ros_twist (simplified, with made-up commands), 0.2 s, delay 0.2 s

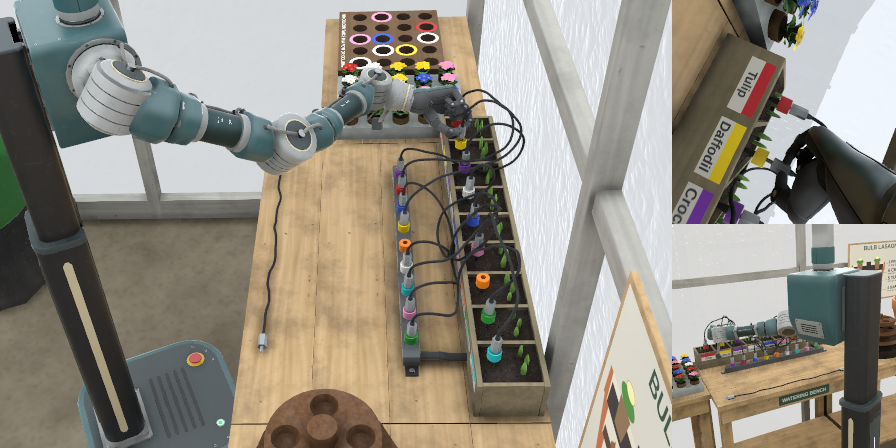R 771 -125 146, 32 -90 -30, 94 33 0, 3, tips 20 34 106, 18 58 108, 7 46 63, -10 44 56, -22 42 51. Base. Camera -40 -1353 1192, 28 69 -67, 92 -40 -3

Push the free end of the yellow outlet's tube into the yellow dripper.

twist: {linear: {x: -0.004, y: 0.000, z: -0.010}, angular: {x: 0.00, y: 0.00, z: 0.00}}
gripper: {position: 0.000}
thumb: {thumb_x: -0.001, thumb_y: 0.012, thumb_z: -0.009}
index: {index_x: 0.004, index_y: -0.018, index_z: -0.008}
middle: {middle_x: 0.000, middle_y: 0.000, middle_z: 0.000}
ring: {ring_x: 0.000, ring_y: -0.005, ring_z: 0.001}
little: {little_x: 0.000, little_y: 0.000, little_z: 0.000}
cmd_vel: {linear: {x: 0.000, y: 0.000}, angular: {z: 0.00}}
